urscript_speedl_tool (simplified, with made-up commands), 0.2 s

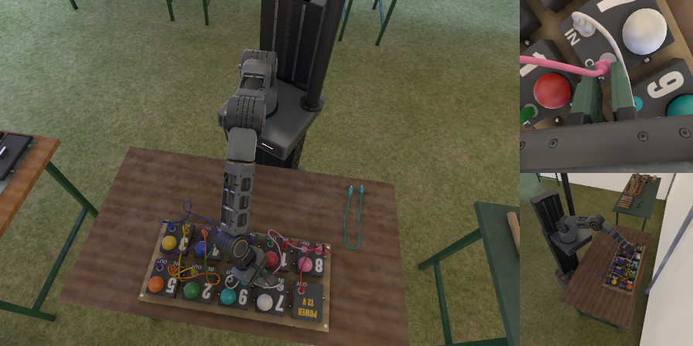R 34 965 234, 43 86 -26, -52 1 -85, 13. Base. Camera 1058, 3 84 53, 100 -3 0

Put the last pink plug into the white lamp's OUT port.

speedl(in_tool([-0.021, 0.001, 0.051, 0.00, 0.00, 0.00]), a=5)
rq_move(255)
set_base([0.000, 0.000, 0.00])
